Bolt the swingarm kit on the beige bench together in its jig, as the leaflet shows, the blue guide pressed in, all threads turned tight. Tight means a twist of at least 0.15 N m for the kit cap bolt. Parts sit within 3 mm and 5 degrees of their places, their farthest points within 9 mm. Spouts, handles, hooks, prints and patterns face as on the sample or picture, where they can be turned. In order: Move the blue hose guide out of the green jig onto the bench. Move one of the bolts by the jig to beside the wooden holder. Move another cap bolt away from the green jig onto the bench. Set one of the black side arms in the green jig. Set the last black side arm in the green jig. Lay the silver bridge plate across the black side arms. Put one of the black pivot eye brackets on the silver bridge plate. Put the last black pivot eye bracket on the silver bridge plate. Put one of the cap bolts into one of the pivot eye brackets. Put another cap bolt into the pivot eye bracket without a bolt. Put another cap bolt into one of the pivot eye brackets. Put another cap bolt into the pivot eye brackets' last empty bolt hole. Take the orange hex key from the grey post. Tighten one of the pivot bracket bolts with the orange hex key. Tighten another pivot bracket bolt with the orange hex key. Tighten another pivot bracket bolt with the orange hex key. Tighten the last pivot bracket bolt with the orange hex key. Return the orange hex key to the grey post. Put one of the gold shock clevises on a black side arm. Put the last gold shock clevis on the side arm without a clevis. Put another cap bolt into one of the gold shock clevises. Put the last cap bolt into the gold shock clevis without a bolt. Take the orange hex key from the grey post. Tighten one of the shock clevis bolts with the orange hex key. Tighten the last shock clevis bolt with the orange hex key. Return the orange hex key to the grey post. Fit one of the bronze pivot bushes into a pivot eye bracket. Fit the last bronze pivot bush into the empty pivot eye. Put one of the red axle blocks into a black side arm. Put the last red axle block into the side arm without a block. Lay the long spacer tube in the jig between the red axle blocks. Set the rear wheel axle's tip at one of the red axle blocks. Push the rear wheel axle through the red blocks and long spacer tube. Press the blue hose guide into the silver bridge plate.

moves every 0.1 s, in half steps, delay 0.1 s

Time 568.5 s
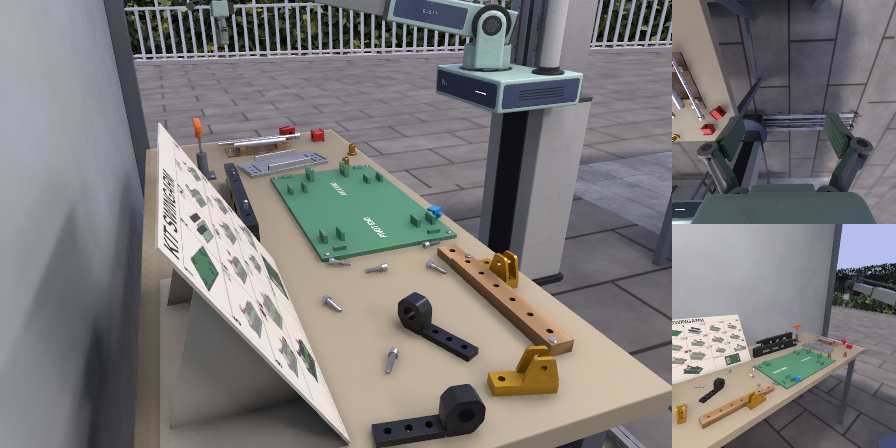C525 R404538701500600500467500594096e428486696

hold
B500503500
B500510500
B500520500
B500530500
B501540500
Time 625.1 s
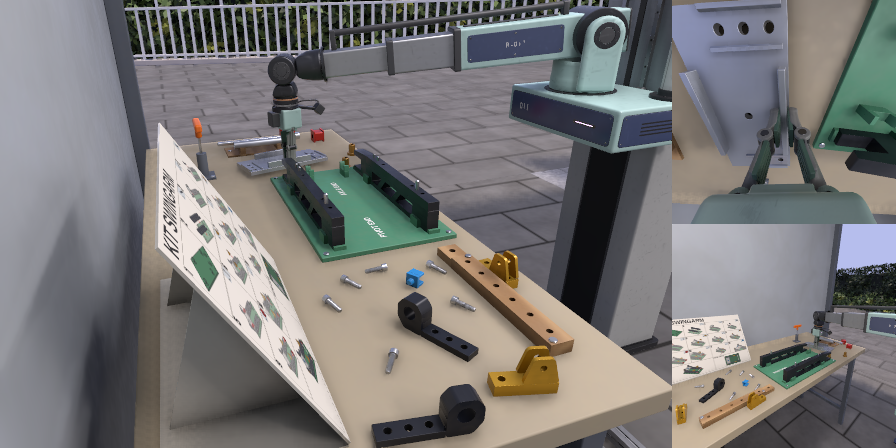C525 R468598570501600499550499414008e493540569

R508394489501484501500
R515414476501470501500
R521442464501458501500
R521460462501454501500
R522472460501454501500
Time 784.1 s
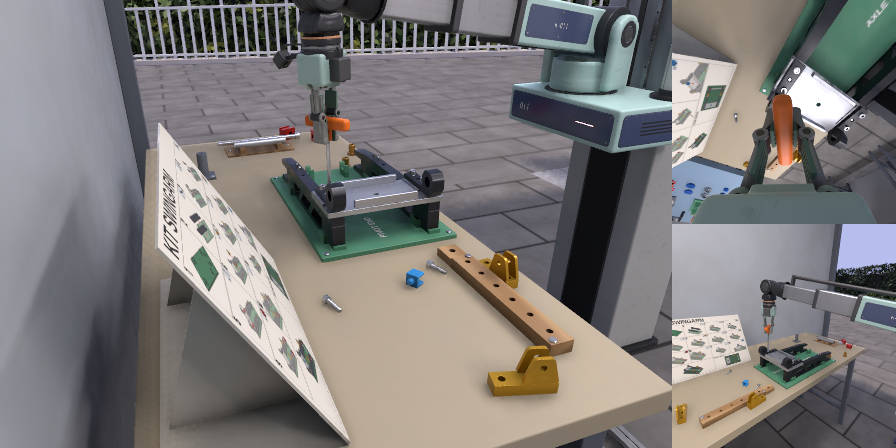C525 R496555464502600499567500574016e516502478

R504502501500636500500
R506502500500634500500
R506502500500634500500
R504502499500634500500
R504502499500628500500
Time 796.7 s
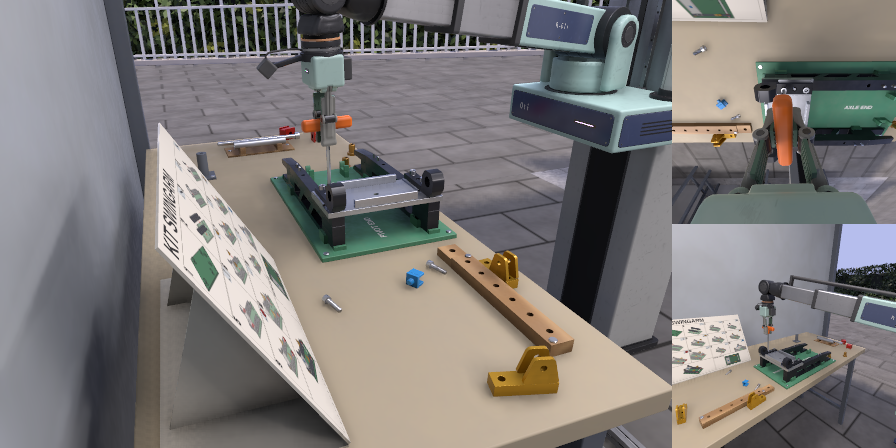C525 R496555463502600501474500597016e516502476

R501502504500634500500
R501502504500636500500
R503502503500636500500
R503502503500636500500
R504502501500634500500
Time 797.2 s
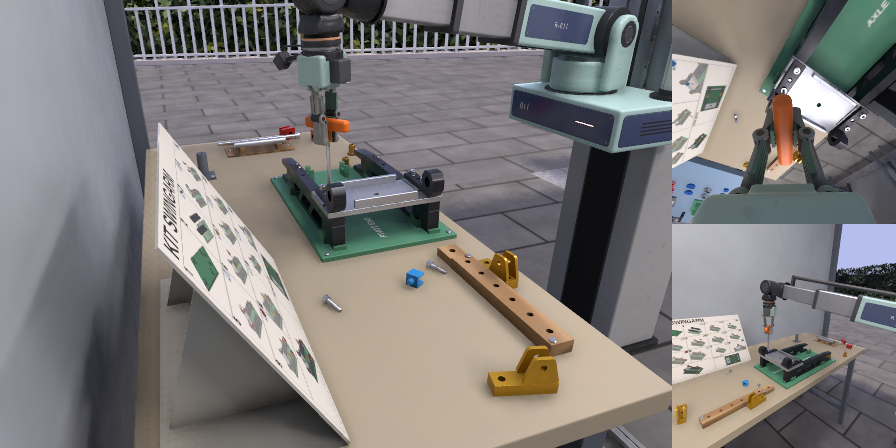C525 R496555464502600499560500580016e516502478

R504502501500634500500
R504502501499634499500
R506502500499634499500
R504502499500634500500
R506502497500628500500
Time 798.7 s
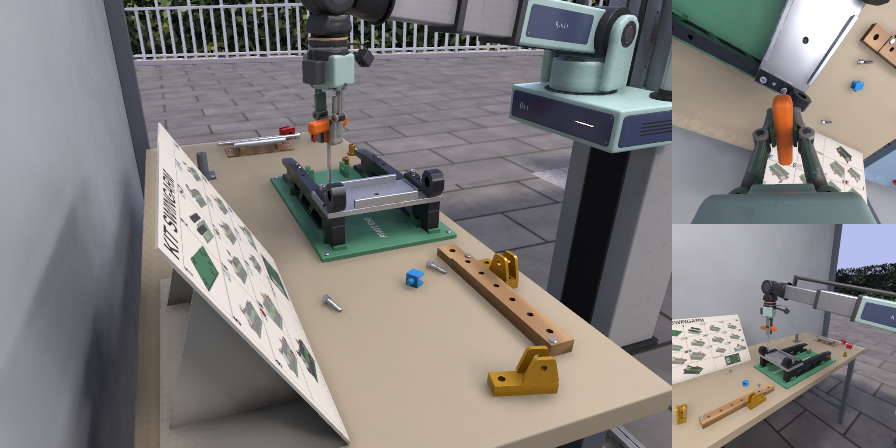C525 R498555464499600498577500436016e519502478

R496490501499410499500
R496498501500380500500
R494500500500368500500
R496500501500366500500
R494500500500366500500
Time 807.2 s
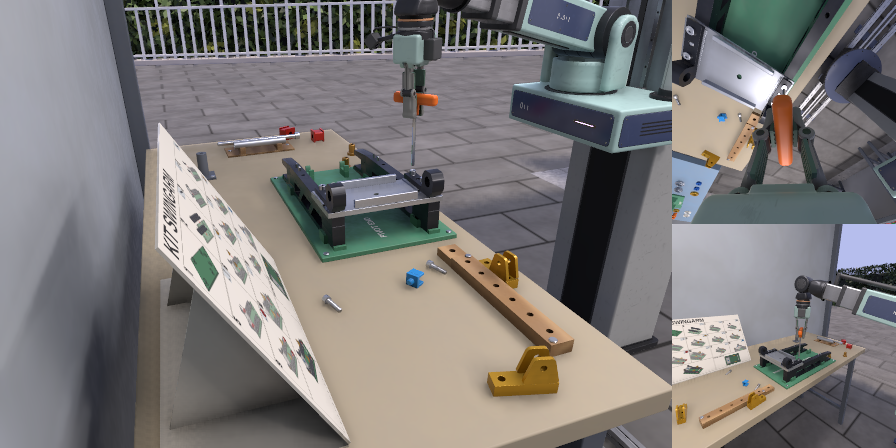C525 R538551489502600499555500584016e557499503

R499500496500374500500
R500500494500372500500
R501500496500372500500
R501500496500372500500
R501500496500372500500
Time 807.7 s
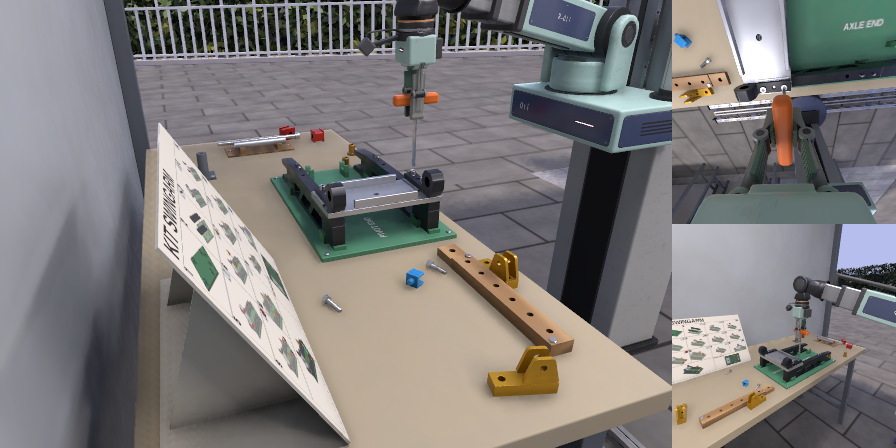C525 R538551488502600501465500594016e557500502

R503500497500372500500
R503500497500372500500
R504500499500372500500
R504498499500372500500
R506498500499372501500
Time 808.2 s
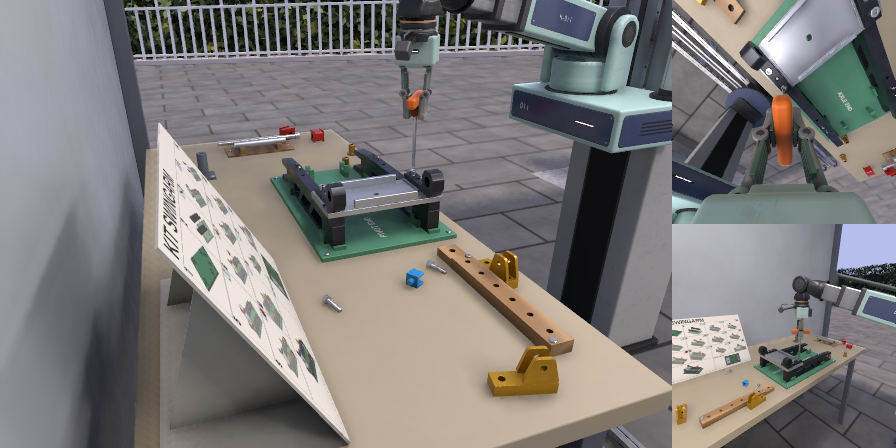C525 R538551488501600502403500525016e558500500

R504500501499372501500
R504500501500372500500
R504500501500372500500
R503500503500372500500
R503500503499372501500
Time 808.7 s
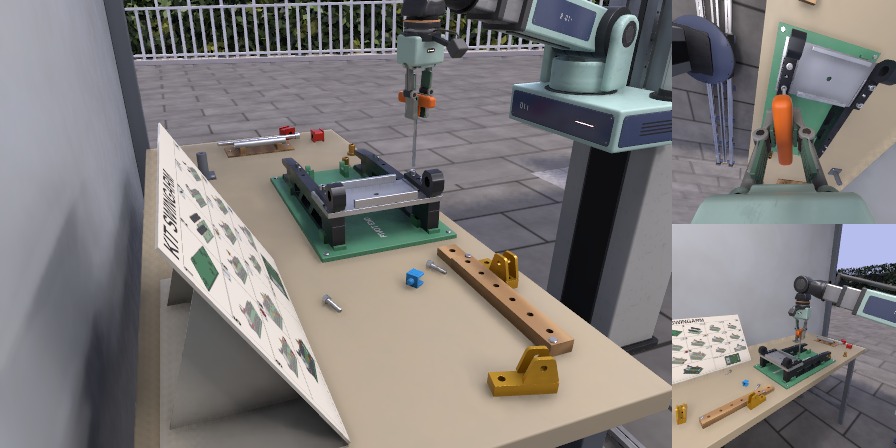C525 R539551488499600501424500435016e560500501

R501498504499372501500
R501498504500372500500
R501500504500372500500
R500500506500378500500
R500500503500414500500
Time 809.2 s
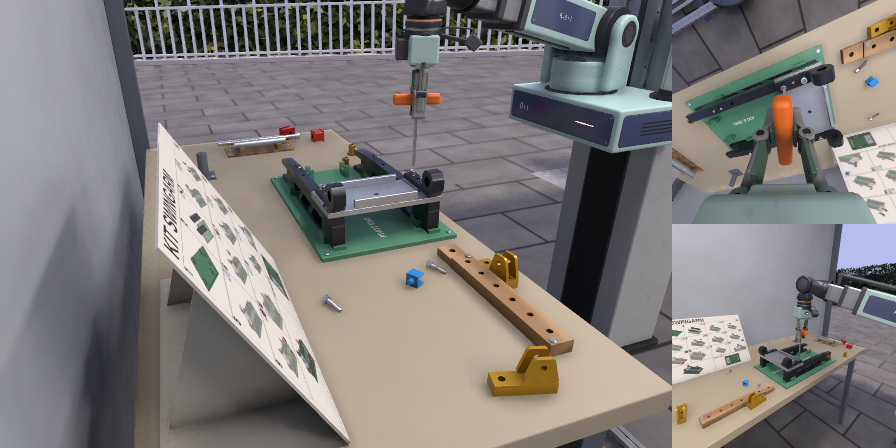C525 R540551489498600499509499400016e561500503

hold
hold
hold
hold
R500508500500498500500
R500516500500500500500
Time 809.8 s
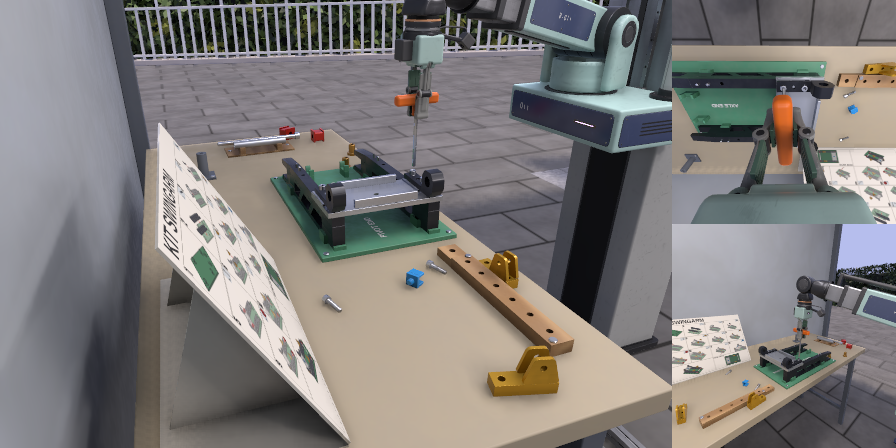C525 R540551489498600499536499407016e561500503

R500516500500510500500
R500510500500528500500
R499504499500562500500
R500504497500596500500
R499504496500618500500
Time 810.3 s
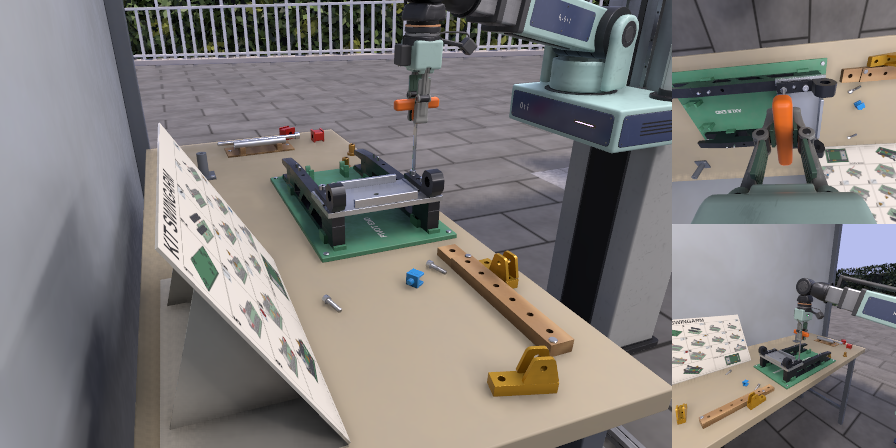C525 R540553489498600499522499403016e561502503

R500504494501628501500
R497504494500630500500
R497504494500632500500
R496504496500632500500
R496506496500626500500
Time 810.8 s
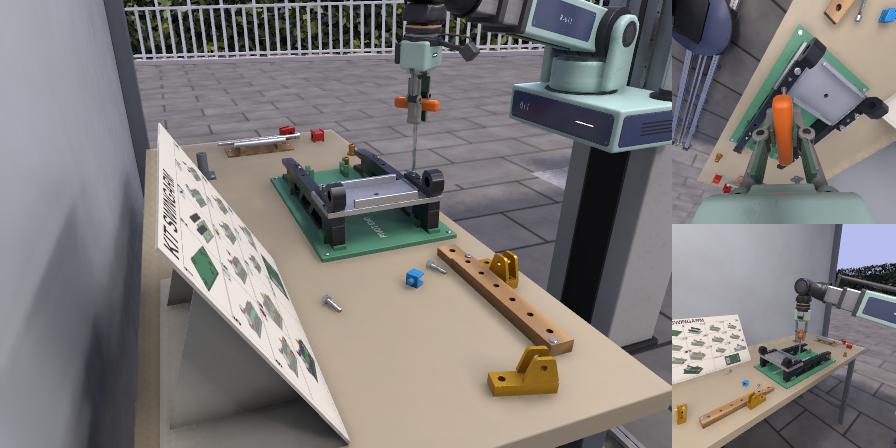C525 R539553488498600501436500423016e560502501

R496508499500598500500
R497510500500566500500
R499510499500534500500
R500510500
hold
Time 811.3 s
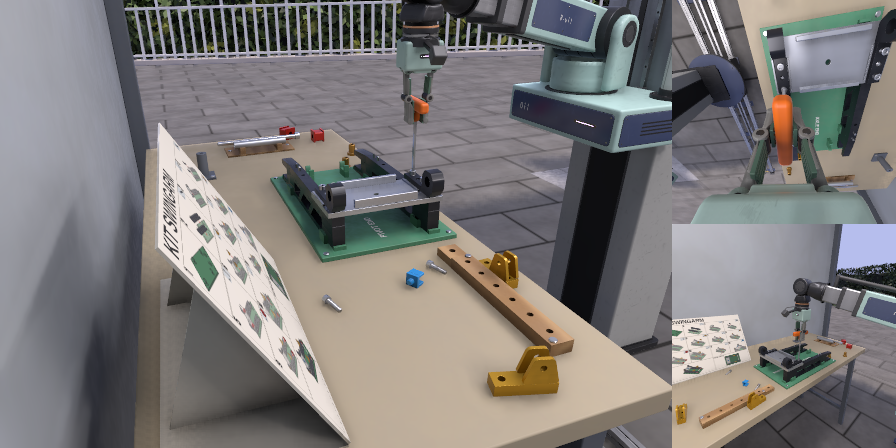C525 R539553488499600502402500479016e559502500

hold
R500502500
R500496500
hold
R501500499500502500500
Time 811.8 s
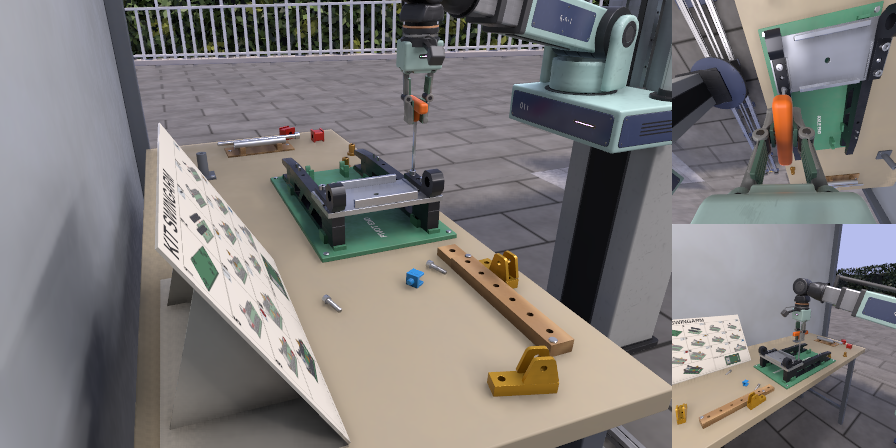C525 R539553488499600502402500481016e559502500

R499502499500510500500
R497504497500520500500
R496502499500518500500
R496502501500518500500
R496502501500546500500
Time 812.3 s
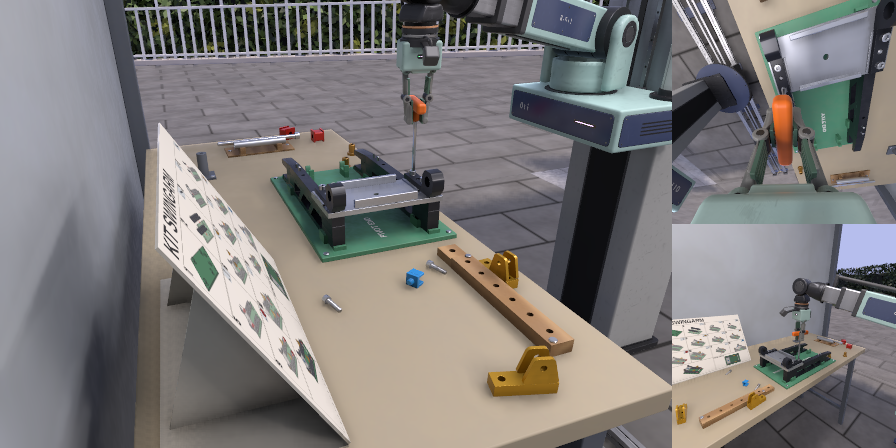C525 R539553487500600502400500490016e559502500

R497502500500578503500
R497504500501574501500
R496504501501550501500
R494504503500558500500
R496504501500580500500
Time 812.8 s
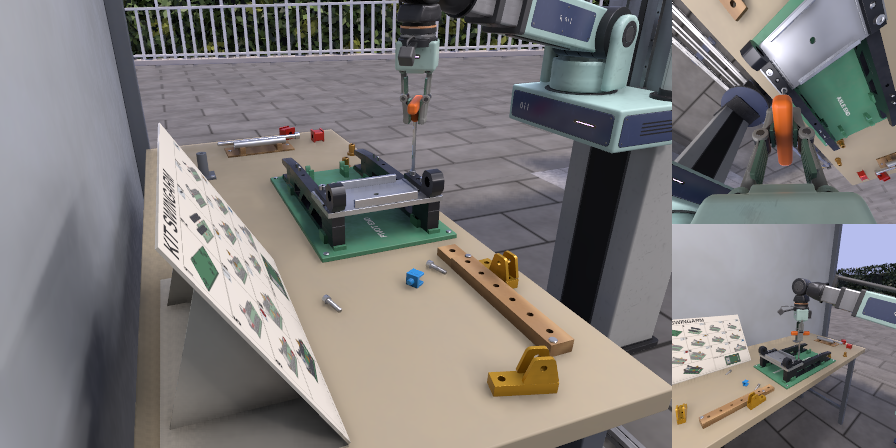C525 R538553487501600502405500531016e558502500

R497504503501574501500
R496504504501550501500
R496504504501558501500
R497504503501580501500
R499504504501574501500
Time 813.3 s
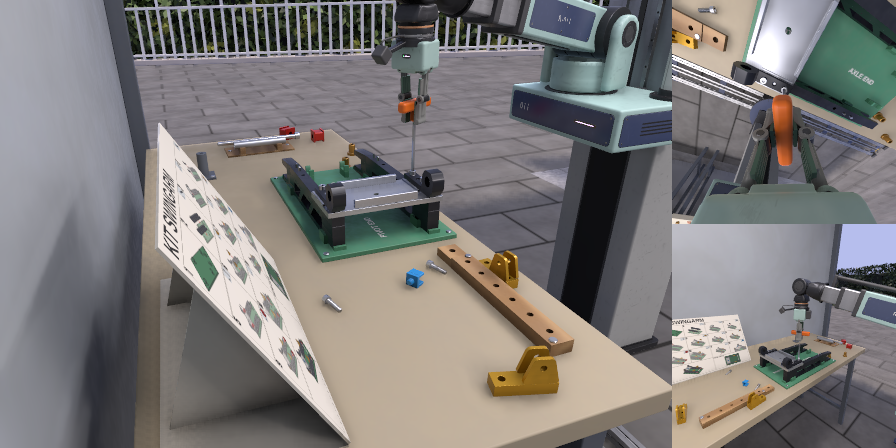C525 R538553488502600501432500573016e557502501

R499504504501550501500
R499504504501558501500
R499506504501582501500
R499504501501584501500
R499506501500562500500
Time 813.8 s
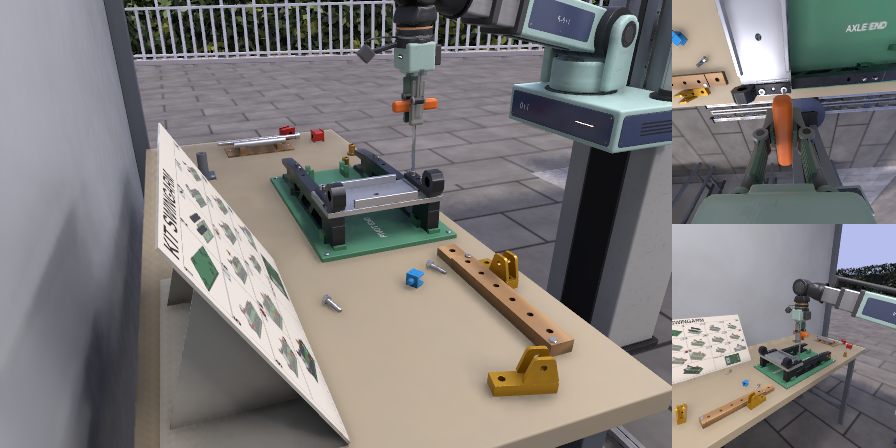C525 R537554489502600501480500598016e557502502

R499506501500532500500
hold
hold
hold
hold
R501500501501508501500
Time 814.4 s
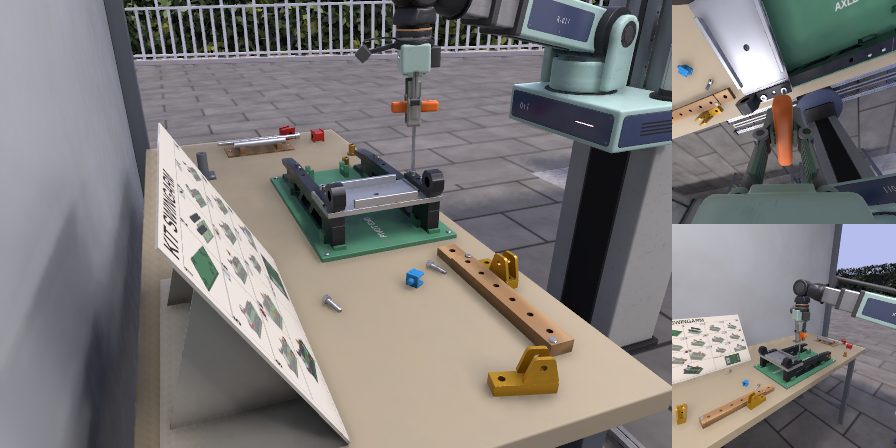C525 R537555489503600500500500600016e556503502

R503500503501544501500
R503500503501586501500
R501500504500616500500
R501500504500626500500
R503500503500630500500
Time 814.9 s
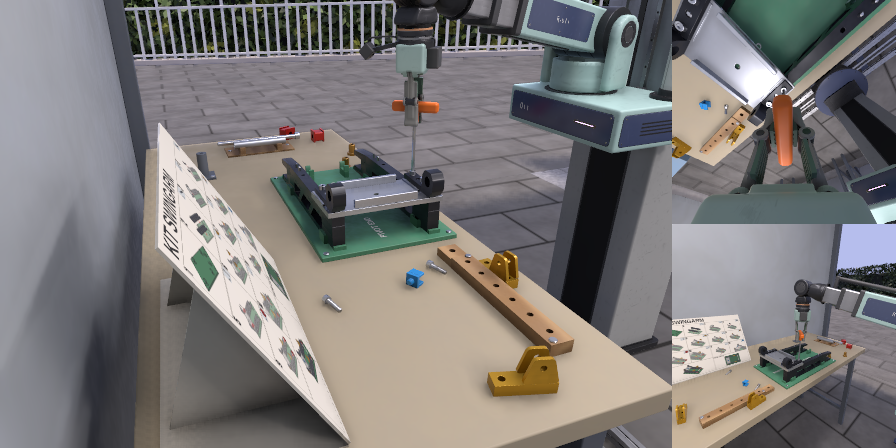C525 R538555489502600499547500588016e557503503

R503500503500630500500
R504500501500630500500
R504502501500630500500
R504502501500630500500
R506502500500630500500
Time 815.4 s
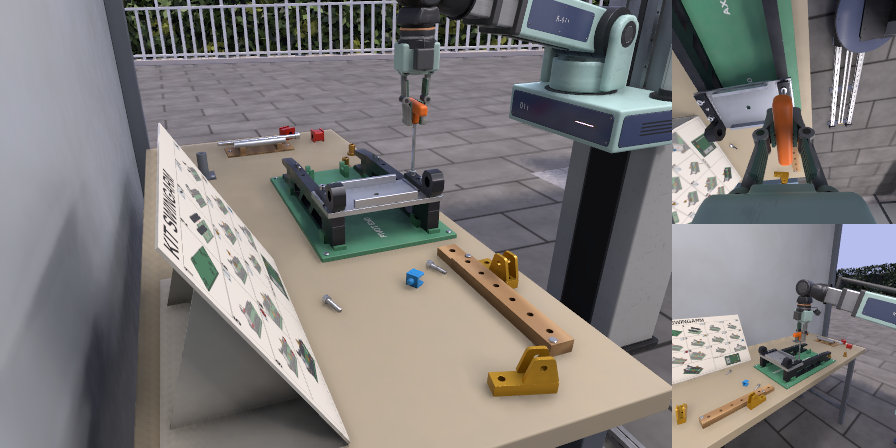C525 R538555490500600498599500510016e559503504

R504502499500630500500
R504502499500622500500
R503500497500586500500
R501500499500546500500
hold
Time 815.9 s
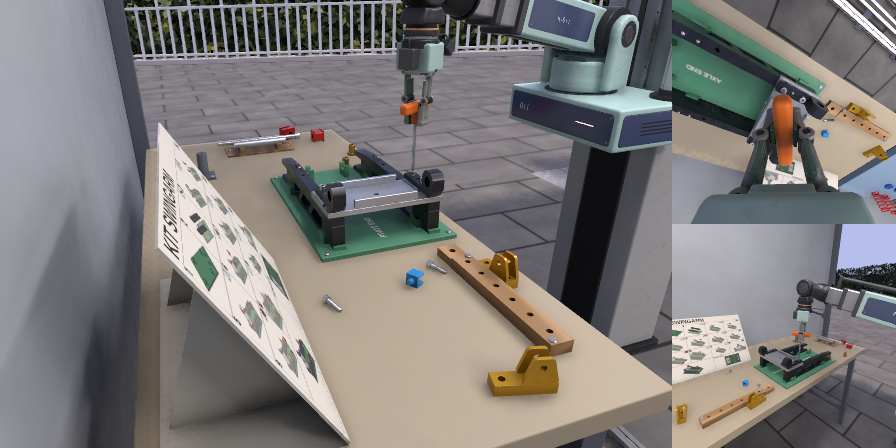C525 R539555490498600498574500433016e560503504

hold
hold
R500500500500488500500
R499498501500480500500
R499492501500480500500
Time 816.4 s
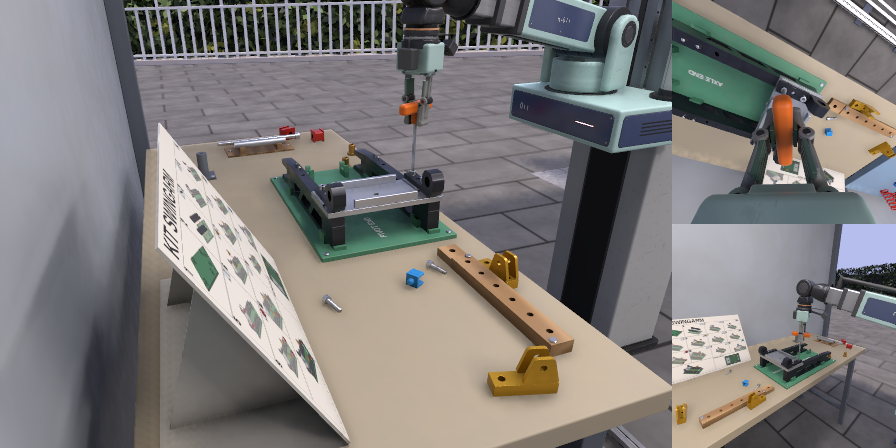C525 R539555490498600498574500433016e561503504

R499486501500482500500
R499486501500452500500
R497492500500412500500
R496498501500380500500
R496500501500370500500
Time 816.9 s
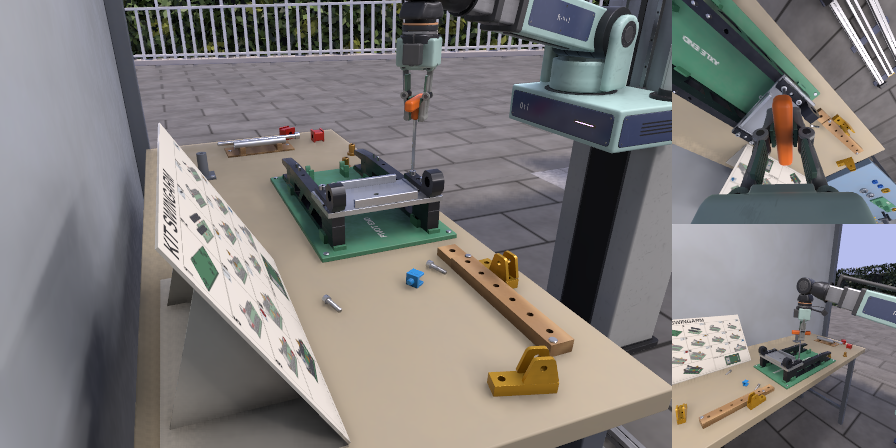C525 R539553490499600498594500465016e560501504

R496500501500366500500
R496500499500366500500
R494502497500366500500
R496502496500366500500
R497502497500366500500
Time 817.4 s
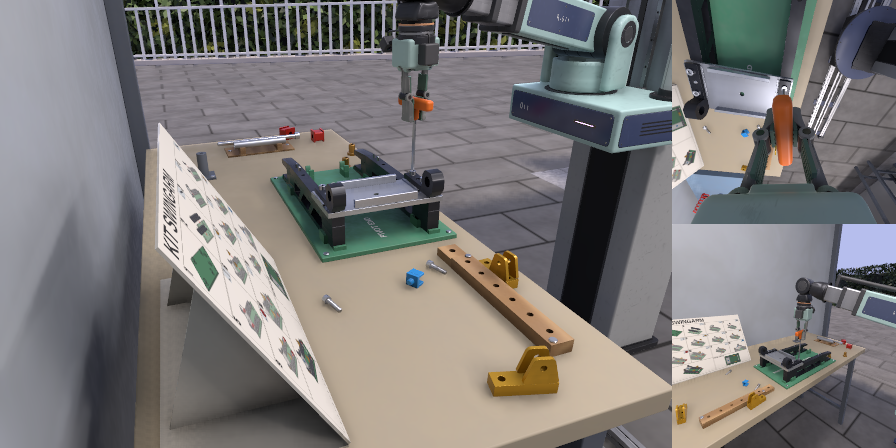C525 R538553490501600498580500560016e558501504

R499500496500366500500
R499500496500366500500
R499500496500364500500
R500500494500364500500
R501500496500366500500
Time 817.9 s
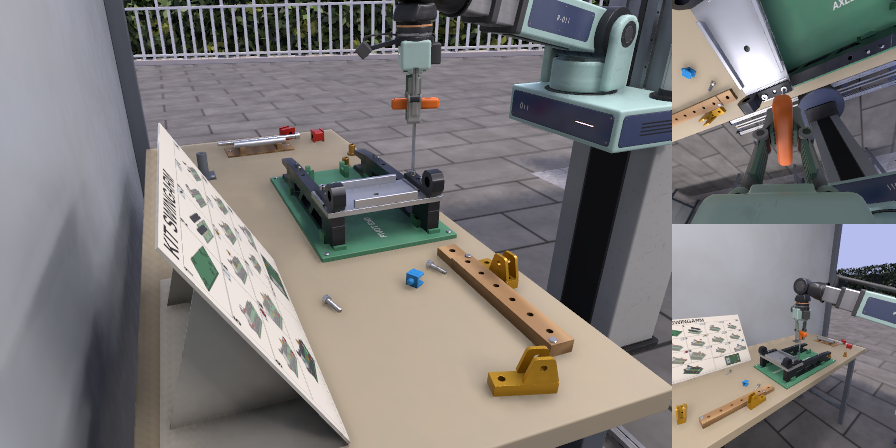C525 R537553489502600500492500600016e557501502

R501500496501366501500
R503500497501366501500
R504500496500366500500
R506500497500366500500
R504500499500366500500
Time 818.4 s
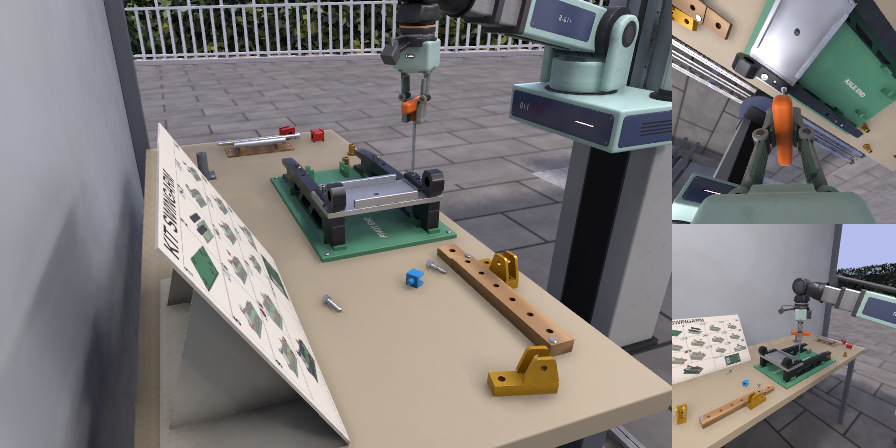C525 R538553488501600502412500547016e558501500

R504500501500364500500
R504500501500364500500
R504500501500366500500
R504500501500366500500
R504502504500366500500
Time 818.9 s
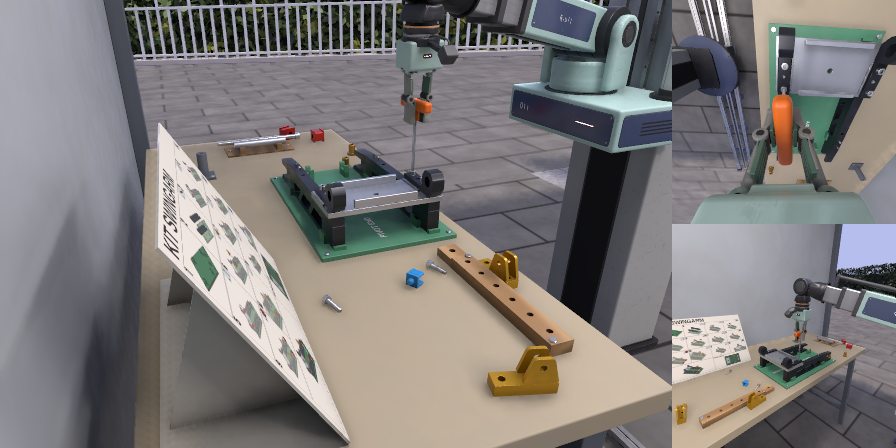C525 R539553488499600502413500450016e560502501

R504502504500366500500
R501502504500372500500
R500502503500410500500
hold
R500506500500496500500
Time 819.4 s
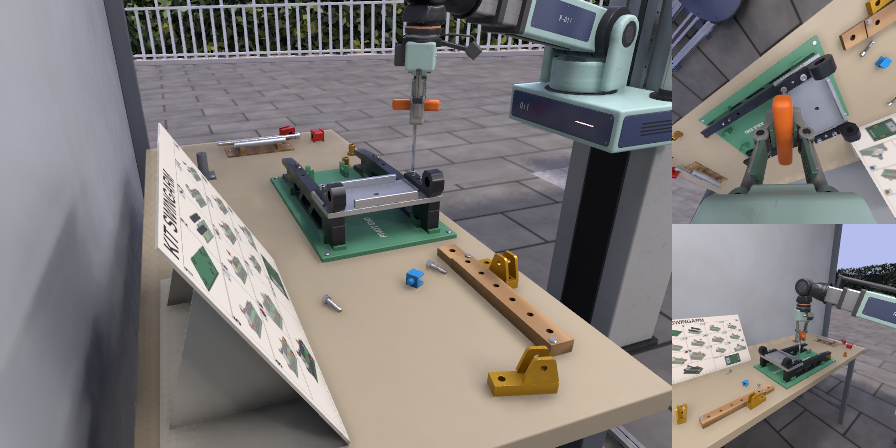C525 R539554489498600500482500402016e561502502

R501506499500524500500
R500506497500564500500
R499502496500598500500
R497502497500624500500
R497502497500632500500
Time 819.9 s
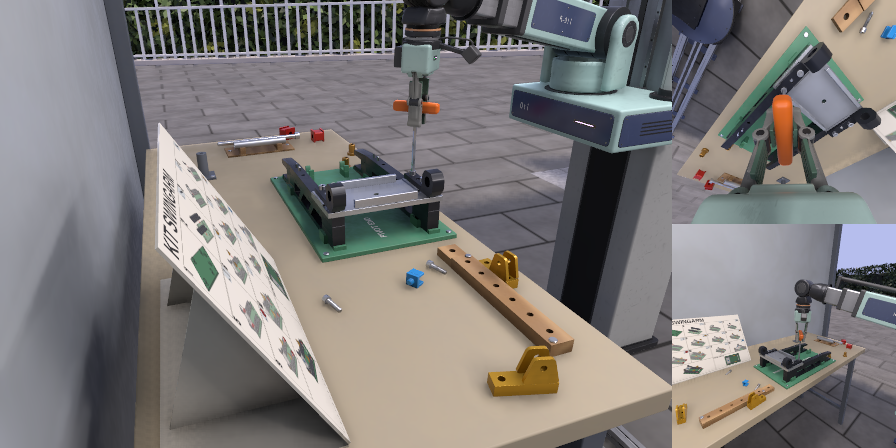C525 R539555488498600501447500415016e561503502

R497502497500634500500
R496502499500634500500
R496502499500634500500
R494502500500634500500
R494502500500634500500
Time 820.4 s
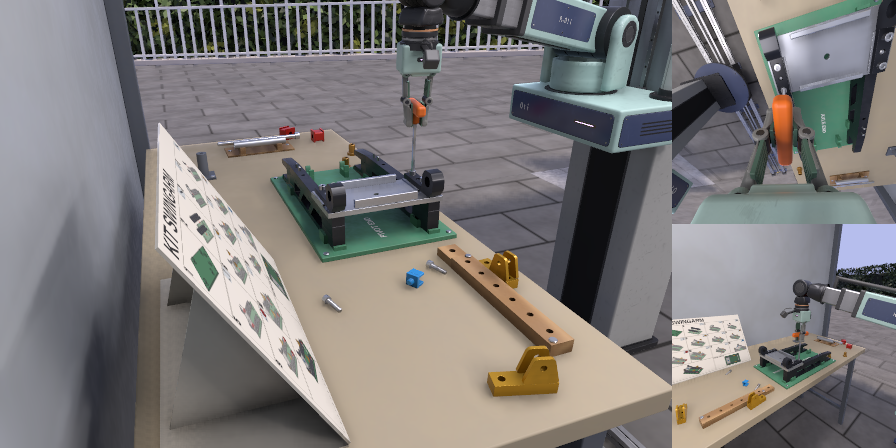C525 R539555488500600502400500499016e559503501

R496502501500634500500
R496502501500636500500
R497502503500636500500
R497502503500636500500
R499502504500634500500
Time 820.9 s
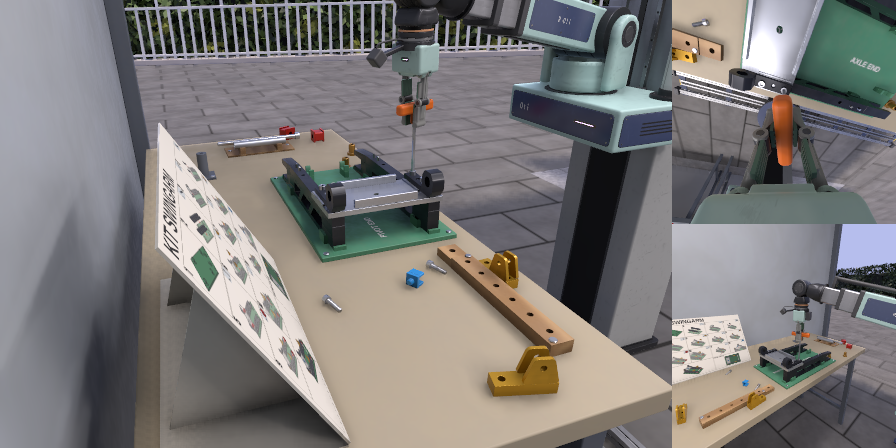C525 R538555488502600502446500584016e557503501

R499502504500634500500
R500502506500634500500
R501502504500634500500
R501502504500634500500
R503500503500634500500
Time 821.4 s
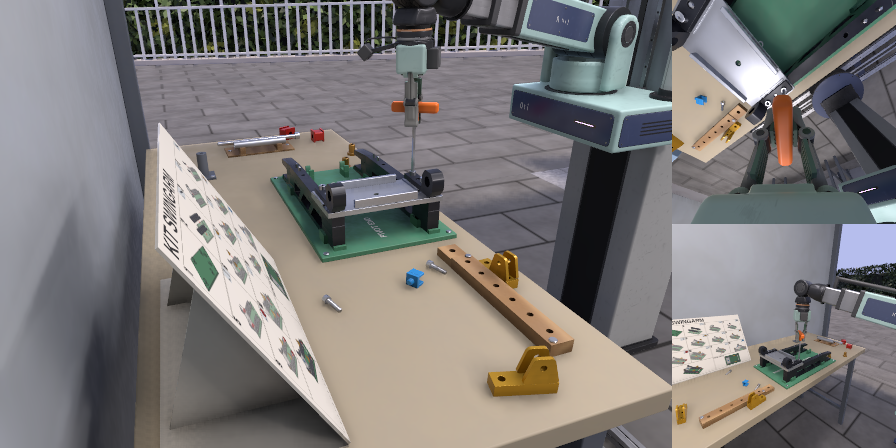C525 R538555489502600499542500591016e557503503

R503500503500636500500
R504500501500636500500
R504502501500636500500
R504502501500634500500
R506502500500634500500
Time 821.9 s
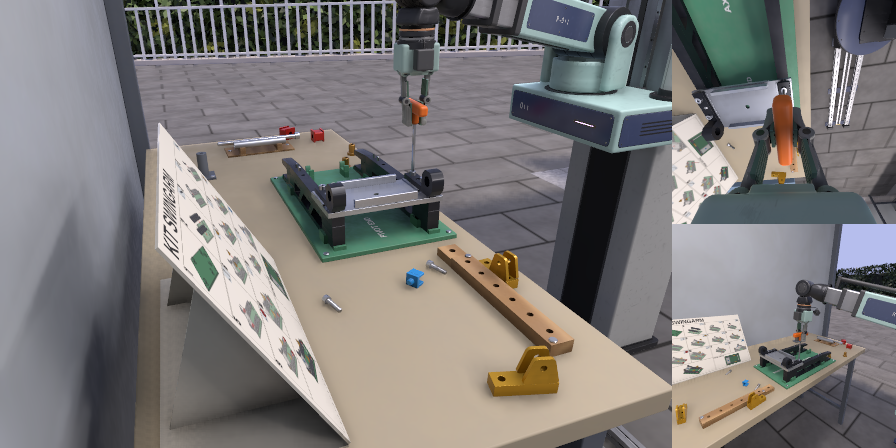C525 R538555490501600498599500513016e558503504

R504502499500634500500
R504500499500628500500
R503500497500590500500
R501500499
R500500500500514500500
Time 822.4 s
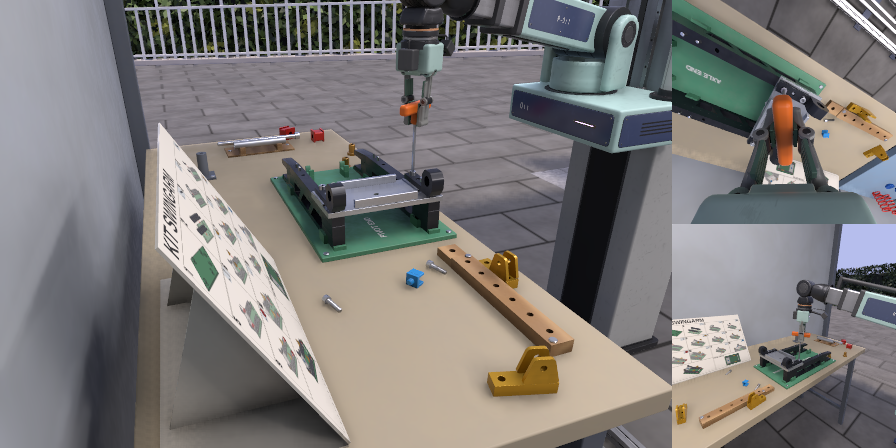C525 R539555490499600498574500433016e560503504

hold
hold
R500500500500488500500
R500498500500480500500
R500492500500480500500
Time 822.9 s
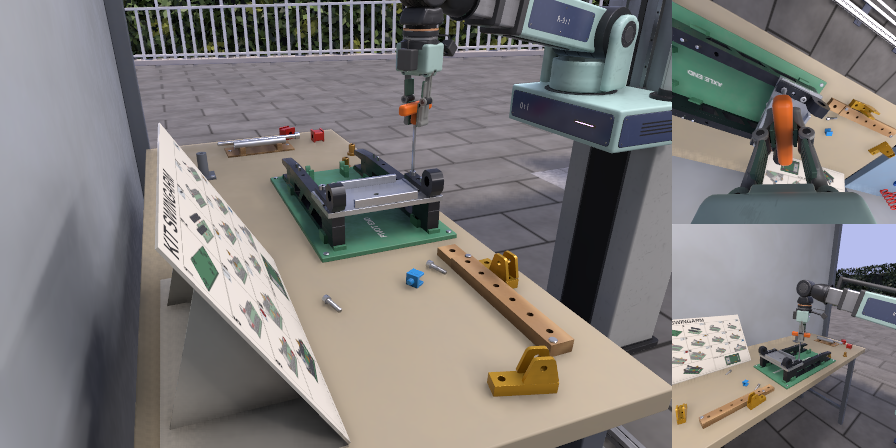C525 R539555490499600498574500433016e560503504

R500486500500482500500
R499486501500452500500
R496492501500412500500
R496498501500380500500
R496500501500370500500
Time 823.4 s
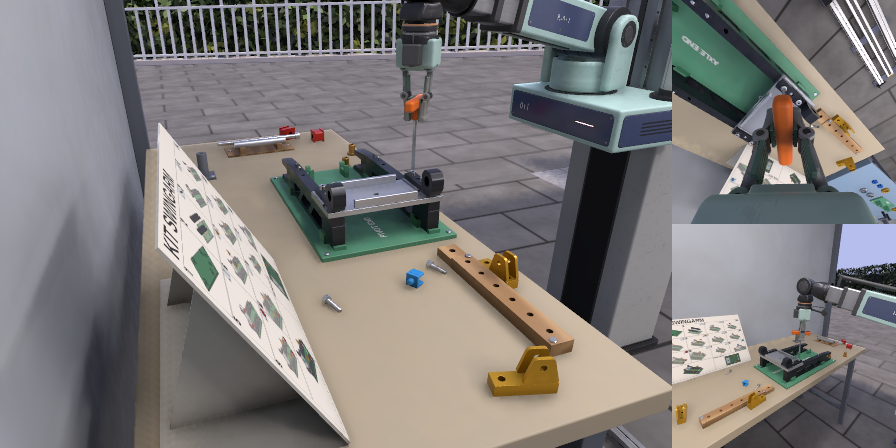C525 R539553490499600498594500465016e560501504

R497500500500366500500
R496500499500366500500
R494502497500366500500
R494502497500366500500
R497500497500366500500
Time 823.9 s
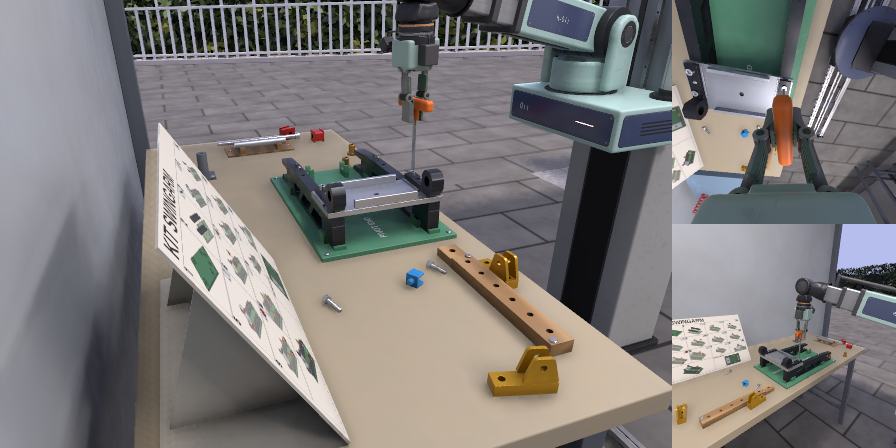C525 R538553490501600498580500560016e558501504

R499500496500366500500
R499500496500366500500
R499500496500366500500
R500500494500364500500
R501500496500364500500
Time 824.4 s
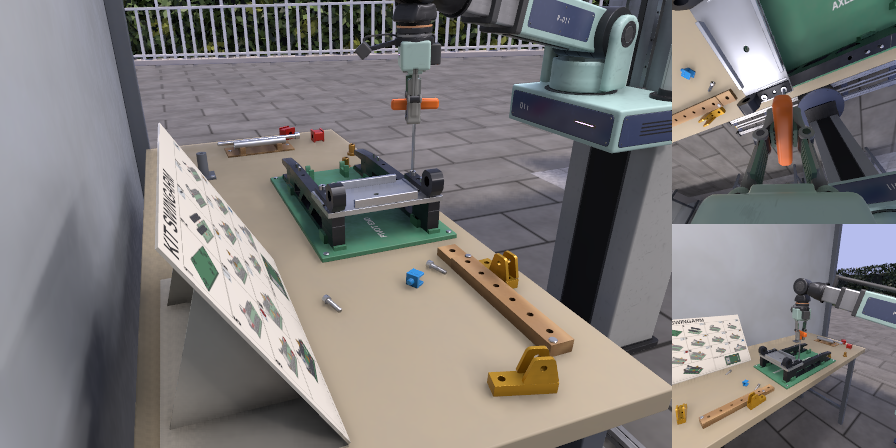C525 R537553489502600500493500600016e557502502

R503500494500364500500
R503500497500366500500
R503500497500366500500
R504502499500366500500
R504502499500366500500
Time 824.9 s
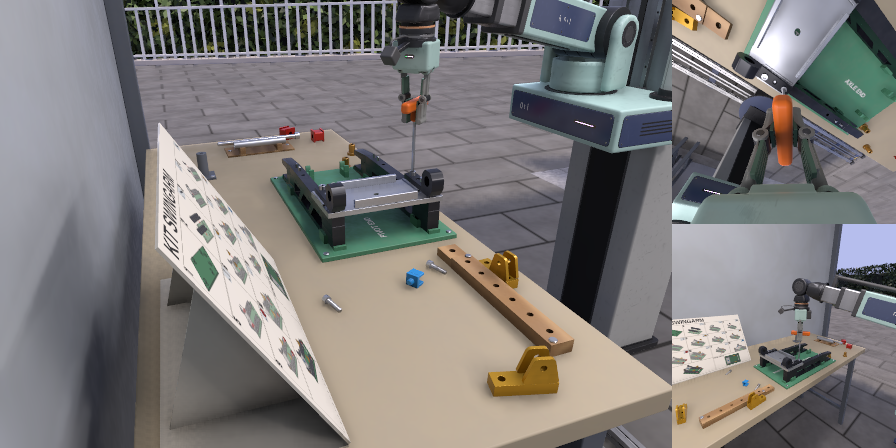C525 R538553488501600502412500547016e557502501

R506500500500366500500
R504500501500366500500
R504500501500366500500
R504500501500366500500
R506500503500364500500
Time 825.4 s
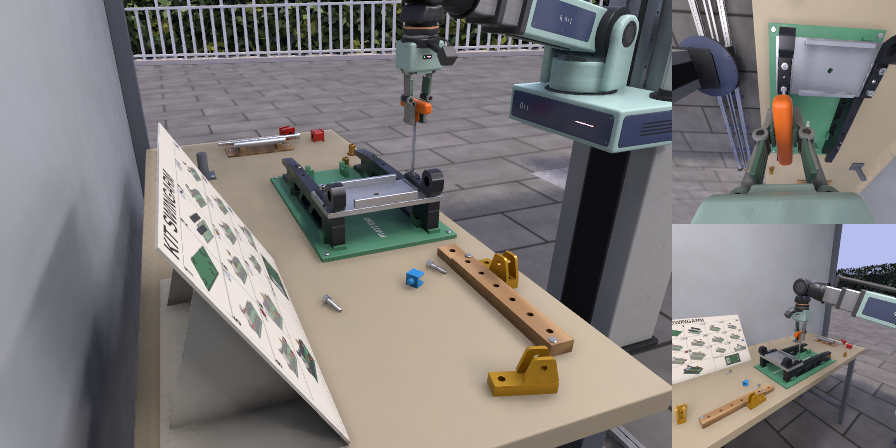C525 R539554488499600502413500451016e559502501

R504500504500364500500
R501502504500372500500
R500502503500410500500
R500504503
R500506500500496500500
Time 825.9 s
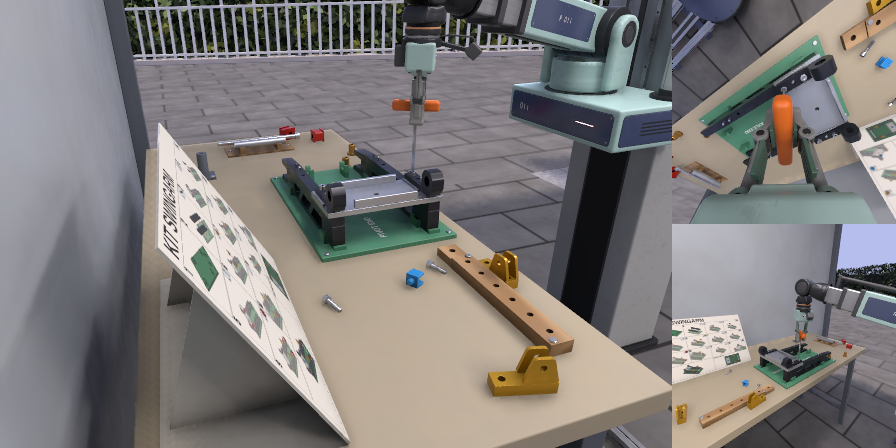C525 R539554489498600500483500402016e561502502

R500506500500526500500
R500504497500564500500
R499502496500598500500
R499502496500622500500
R496502496500632500500
